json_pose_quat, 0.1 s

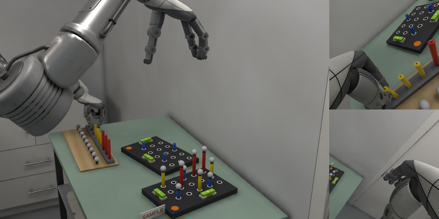R 538 -426 564, 0 0 -100, 100 0 0, 104, tips 9 -10 133, 25 112 135, 7 113 135, -11 113 131. L 555 390 77, 0 0 -100, -99 13 0, 1, tips 16 -37 134, 17 -62 135, 7 -47 79, -11 -43 71. Base. Camera 148 -1282 792, 37 86 -36, 92 -40 0
{"right": {"position": [0.538, -0.426, 0.564], "rotation": [0.001, -0.707, -0.707, 0.001], "gripper": 0.104, "thumb": [0.009, -0.010, 0.133], "index": [0.025, 0.112, 0.135], "middle": [0.007, 0.113, 0.135], "ring": [-0.011, 0.113, 0.131]}, "left": {"position": [0.555, 0.390, 0.077], "rotation": [0.001, -0.661, 0.750, -0.001], "gripper": 0.001, "thumb": [0.016, -0.037, 0.134], "index": [0.017, -0.062, 0.135], "middle": [0.007, -0.047, 0.079], "ring": [-0.011, -0.043, 0.071]}, "base": [0.000, 0.000, 0.000]}

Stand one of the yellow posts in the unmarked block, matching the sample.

{"left": {"position": [0.555, 0.390, 0.080], "gripper": 0.000, "thumb": [0.017, -0.052, 0.130], "index": [0.019, -0.048, 0.131], "middle": [0.007, -0.047, 0.076], "ring": [-0.011, -0.043, 0.068]}}
